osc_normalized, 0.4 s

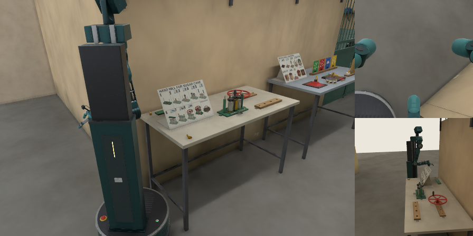R 160 306 76, 15 72 -67, 95 -30 -11, 102, tips 0 -59 153, 51 30 153, -51 30 152. Base. Camera -1308 -468 797, 91 8 -41, 8 -100 -3

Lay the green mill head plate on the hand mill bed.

[0.488, -0.394, -0.034, -0.352, -0.649, 0.315, -0.39, 0.000, 0.000, 0.000, 0.000, 0.000, 0.000, 0.000, 0.000, 0.000, 0.000, 0.000, 0.000]
